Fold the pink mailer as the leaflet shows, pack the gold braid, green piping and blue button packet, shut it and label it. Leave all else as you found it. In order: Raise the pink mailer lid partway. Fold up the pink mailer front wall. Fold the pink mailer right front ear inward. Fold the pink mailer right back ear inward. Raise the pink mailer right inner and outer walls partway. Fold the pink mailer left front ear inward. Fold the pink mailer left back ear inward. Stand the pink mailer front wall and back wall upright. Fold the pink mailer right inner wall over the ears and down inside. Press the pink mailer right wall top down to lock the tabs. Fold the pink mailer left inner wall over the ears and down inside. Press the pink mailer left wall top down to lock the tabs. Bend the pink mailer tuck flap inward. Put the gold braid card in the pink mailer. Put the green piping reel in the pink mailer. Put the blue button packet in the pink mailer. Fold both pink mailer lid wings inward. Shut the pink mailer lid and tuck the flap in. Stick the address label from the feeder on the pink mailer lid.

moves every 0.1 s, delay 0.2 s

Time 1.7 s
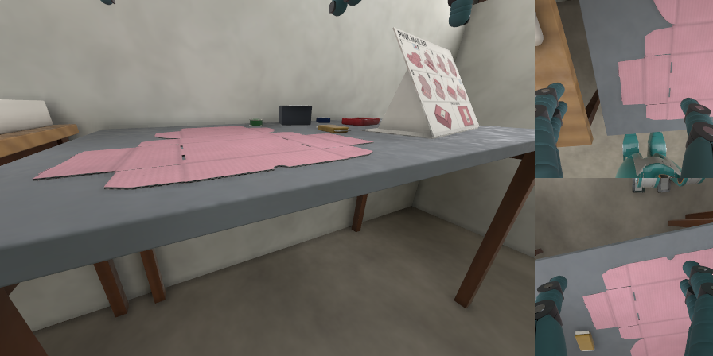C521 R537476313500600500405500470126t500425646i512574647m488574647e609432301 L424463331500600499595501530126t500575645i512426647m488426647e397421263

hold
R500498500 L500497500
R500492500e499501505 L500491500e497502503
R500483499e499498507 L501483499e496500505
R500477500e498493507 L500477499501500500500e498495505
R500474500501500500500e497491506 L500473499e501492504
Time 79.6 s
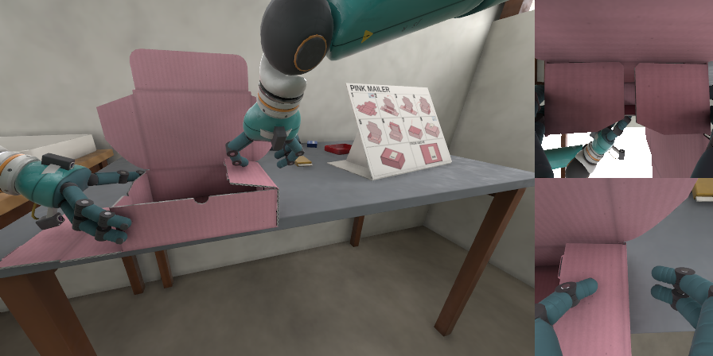C521 R496530346481575563596500529057t500463635i512537637m488537637e576462318 L445541325587540527472495596126t500595631i512414638m488415638e383505237

R501518505
R503517506
R504517507t500502500i500499500
R504516508t500506500i500496499m500496499e499506501
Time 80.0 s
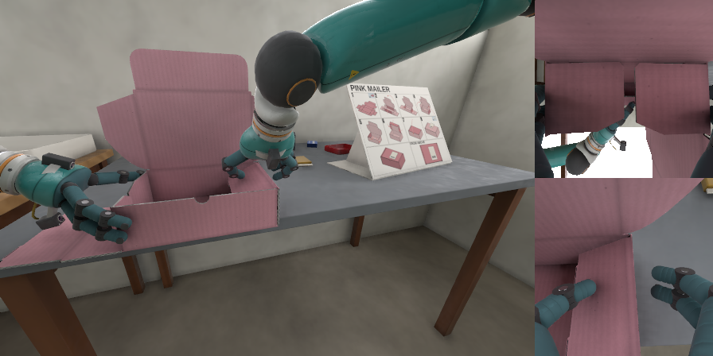C521 R495538348480574564596500529058t500461634i512537637m488537637e575467319 L445541325587541527472495596126t500595631i512414638m488415638e383505237

R504515508t500506501
R504513507 Lm500502501
R503509505
R501505502t500502500 Lm500501501
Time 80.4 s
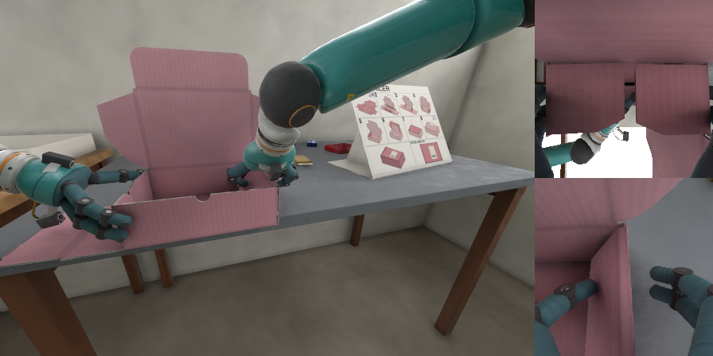C521 R496543351481574564596500529052t500465634i512534636m488534637e575469319 L445540325587541527472495596126t500595631i512414638m488416639e382504237

R498502500t500503500i500499500m500499500 Lt500498501
R497501500t500503499i500498499m500498499
R497500500t500504499i500497499m500497499
R497500499t500504498 Lt500499501
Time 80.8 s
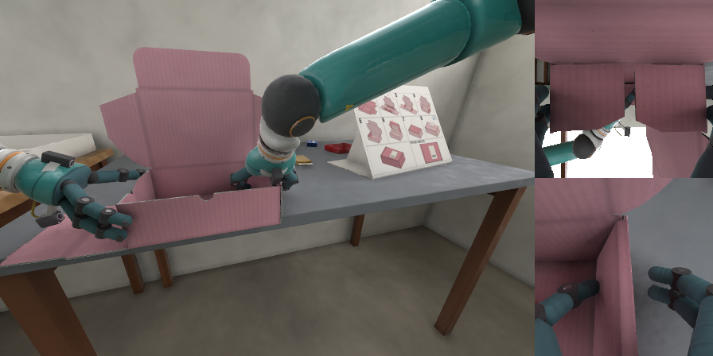C521 R496545352481574564596500529050t500467634i512533636m488533636e575470319 L445540325587541527472495596126t500594631i512414638m488416639e382504237

R497500499t500504498i500497499m500497499 Lm500501500
R497500499i500498498m500498498
Ri500498498m500498498
R499500500t500502498 Lm500499500
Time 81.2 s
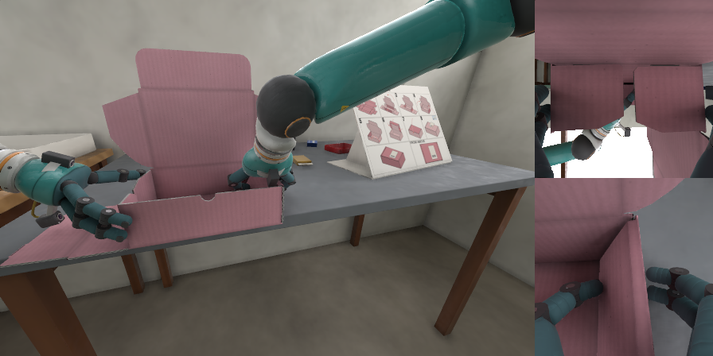C521 R495545351481574564596500528043t500470632i512530635m488530635e573470319 L445540325587541527472495596126t500594631i512414638m488416639e382504237

Rt500506495i500494495m500494495 Lt500501500
Rt500507495m500494495
R500500500t500507496i500493495m500493495 Lt500501499m500501500
R501499500t500507498i500493497m500493497
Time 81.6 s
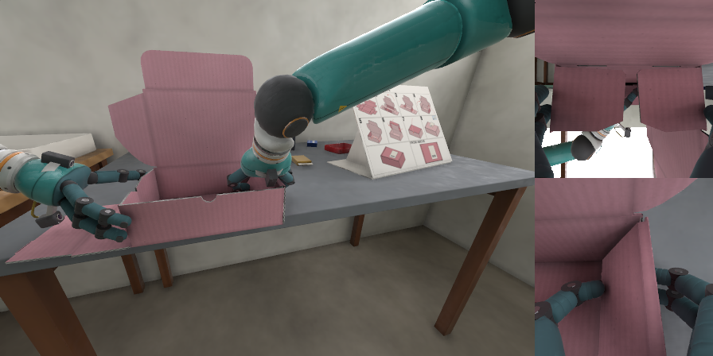C521 R494545351481574564596500528037t500473629i512527632m488527632e573470319 L445540325587541527472495596126t500594631i512414638m488415639e382504236

R502499500i500494499
R502500501t500505499i500494499m500495499
R502500501t500506498i500494499m500495499 Lt500499501
Rt500507498i500494499m500494499
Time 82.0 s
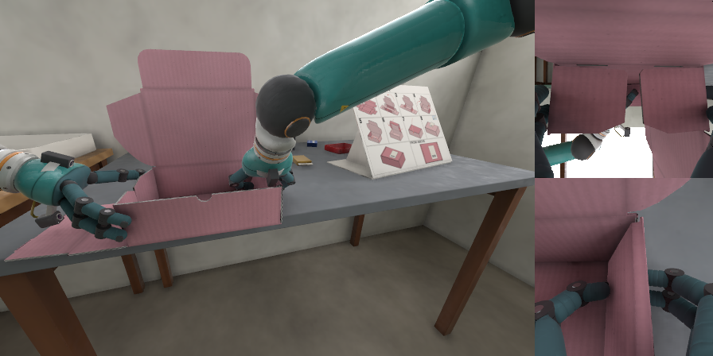C521 R495545351481574564596500528027t500478628i512523629m488522629e574470319 L445540325587541527472495596126t500596630i512414638m488415638e382504236

R501500500t500507498i500493499m500494499 Lt500498501
Rt500508497i500492498m500493498
Rt500509496i500491497m500492497
Rt500510496i500490497m500491497
